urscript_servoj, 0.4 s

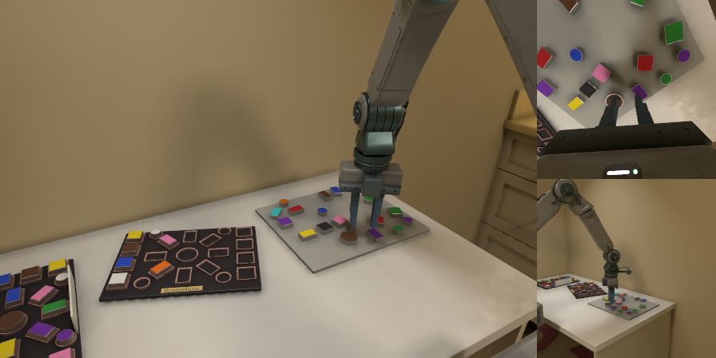R joints 14 40 -4 109 7 32 11, 522 -141 52, 0 2 -100, -56 -83 -1, 29. Torso joints 538. Base. Camera 31 319 469, 80 -40 -45, -45 -89 -1
servoj([0.2463, 0.6946, -0.0729, 1.9077, 0.1172, 0.5513, 0.1934])
rq_move(188)
set_torso([0.538])
set_base([0.000, 0.000, 0.0000])

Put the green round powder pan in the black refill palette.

servoj([0.4195, 0.7334, -0.0403, 1.8632, 0.0687, 0.5526, -0.0258])
